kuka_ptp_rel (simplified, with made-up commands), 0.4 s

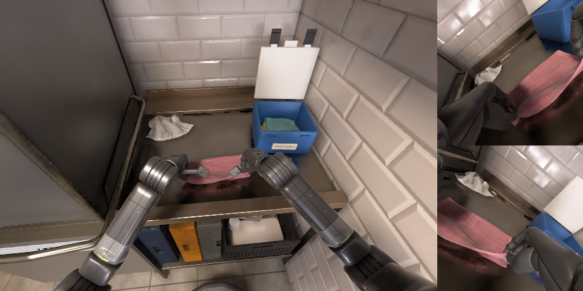R joints 18 26 -30 114 9 -73 37, 479 -149 918, 17 8 -98, 98 4 18, 0, tips 15 50 120, 24 55 126, 3 53 125, -13 48 122, -28 50 110. L joints 21 12 -33 110 2 -82 33, 474 71 918, 10 -6 -99, -99 8 -11, 0, tips 16 -38 125, 22 -53 126, 2 -50 125, -13 -47 121, -28 -49 109. Torso joints 382. Base. Head -6 46. Camera 72 -9 1475, 69 -7 -72, -10 -100 0

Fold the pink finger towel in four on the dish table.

R: PTP_REL {A1 1.91, A2 -0.17, A3 0.19, A4 -0.77, A5 1.58, A6 -0.74, A7 -0.94}
L: PTP_REL {A1 2.22, A2 0.70, A3 -0.78, A4 -0.68, A5 1.46, A6 -0.71, A7 0.93}
